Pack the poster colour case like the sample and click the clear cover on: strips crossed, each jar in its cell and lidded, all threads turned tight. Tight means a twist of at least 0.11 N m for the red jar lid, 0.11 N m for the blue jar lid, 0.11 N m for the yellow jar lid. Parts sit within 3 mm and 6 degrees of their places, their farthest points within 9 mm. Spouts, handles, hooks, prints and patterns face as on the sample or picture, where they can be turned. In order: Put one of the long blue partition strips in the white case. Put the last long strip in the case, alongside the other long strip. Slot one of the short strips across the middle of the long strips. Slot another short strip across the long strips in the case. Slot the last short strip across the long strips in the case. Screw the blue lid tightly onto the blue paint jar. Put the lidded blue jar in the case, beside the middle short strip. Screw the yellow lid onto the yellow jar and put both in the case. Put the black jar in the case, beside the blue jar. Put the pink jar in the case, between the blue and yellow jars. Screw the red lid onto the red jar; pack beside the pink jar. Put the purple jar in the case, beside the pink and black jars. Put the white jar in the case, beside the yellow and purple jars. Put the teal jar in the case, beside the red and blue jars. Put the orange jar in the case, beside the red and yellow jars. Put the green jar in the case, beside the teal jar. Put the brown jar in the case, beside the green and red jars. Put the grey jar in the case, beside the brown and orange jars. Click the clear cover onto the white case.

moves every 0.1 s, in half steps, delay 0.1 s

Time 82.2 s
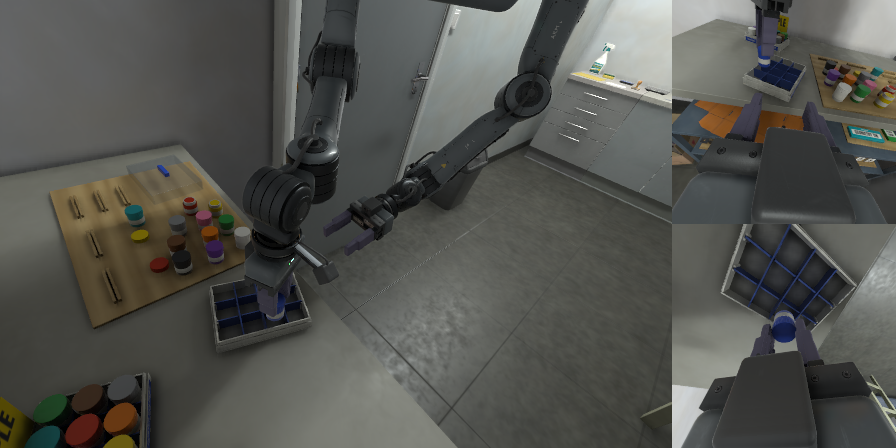C540 R489614330500600500539500592033e504541416 L515613371426521436434500575060e614543434

R500530500
R500530500
R500522500
R500512500498500499510
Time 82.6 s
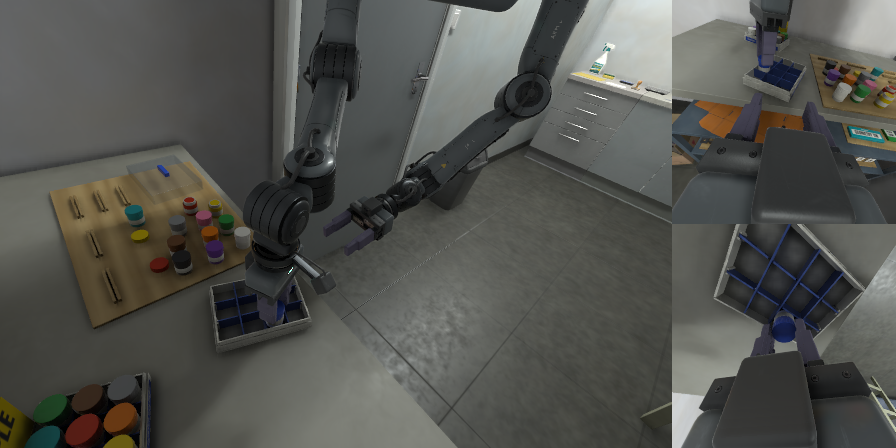C540 R488621330500600501539500592033e505540414 L515613371426521436434500575060e614543434

R500506500
hold
hold
hold
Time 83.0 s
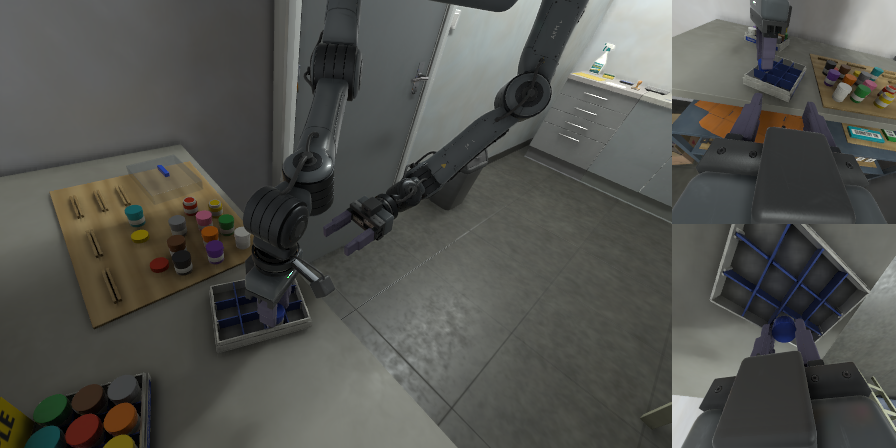C540 R488622330500600500539500592033e505540414 L515613371426521436434500575060e614543434

hold
hold
hold
R498486499
R495474502502496501500
